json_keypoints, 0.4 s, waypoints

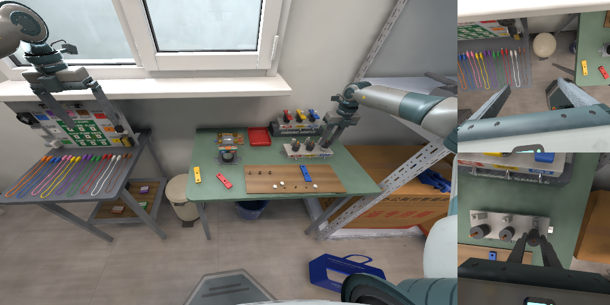R 654 -571 78, 0 0 -100, -12 -99 0, 35. L 626 394 293, 0 0 -100, 0 -100 0, 128. Base. Camera 136 -10 586, 70 -8 -71, -12 -99 0
{"right": {"points": [653.8, -571.3, 197.6, 657.0, -544.1, 77.6, 650.5, -598.8, 77.6]}, "left": {"points": [625.8, 393.6, 412.7, 625.6, 319.8, 292.6, 625.6, 467.8, 292.8]}, "base": [0.0, 0.0, 0.000]}

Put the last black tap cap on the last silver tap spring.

{"right": {"points": [653.2, -571.7, 188.7, 656.4, -547.5, 68.6, 649.8, -596.2, 68.7]}, "left": {"points": [625.8, 393.8, 412.7, 625.6, 319.8, 292.7, 625.6, 467.8, 292.7]}, "base": [-0.1, 0.1, 0.000]}
